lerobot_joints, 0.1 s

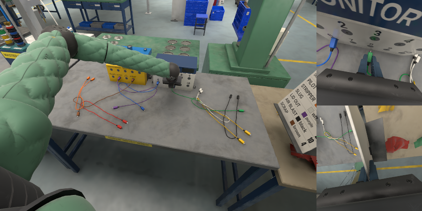R joints 105 66 -96 95 -72 93 22, 776 -478 380, -3 20 -98, 13 -97 -20, 4. L joints 91 37 -116 93 55 -55 80, 925 203 59, 51 6 -86, 12 -99 0, 12. Torso joints 771. Base. Head 19 45. Camera 144 24 672, 66 24 -71, 33 -94 -1
{"right_j1.pos": 105.4, "right_j2.pos": 66.2, "right_j3.pos": -96.1, "right_j4.pos": 94.7, "right_j5.pos": -72.5, "right_j6.pos": 92.8, "right_j7.pos": 22.0, "right_grip.pos": 4, "left_j1.pos": 91.5, "left_j2.pos": 37.5, "left_j3.pos": -115.6, "left_j4.pos": 93.3, "left_j5.pos": 55.2, "left_j6.pos": -54.7, "left_j7.pos": 80.4, "left_grip.pos": 11, "t1.pos": 771.0, "forward.pos": 0.0, "left.pos": 0.0, "turn_left.pos": 0.0, "pan.pos": 19.5, "tilt.pos": 44.5}

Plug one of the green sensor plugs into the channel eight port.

{"right_j1.pos": 105.5, "right_j2.pos": 66.3, "right_j3.pos": -96.0, "right_j4.pos": 94.7, "right_j5.pos": -72.2, "right_j6.pos": 92.7, "right_j7.pos": 21.9, "right_grip.pos": 0, "left_j1.pos": 91.1, "left_j2.pos": 37.6, "left_j3.pos": -115.6, "left_j4.pos": 93.2, "left_j5.pos": 54.5, "left_j6.pos": -54.7, "left_j7.pos": 81.2, "left_grip.pos": 0, "t1.pos": 771.4, "forward.pos": 0.0, "left.pos": 0.0, "turn_left.pos": 0.0, "pan.pos": 19.4, "tilt.pos": 44.5}
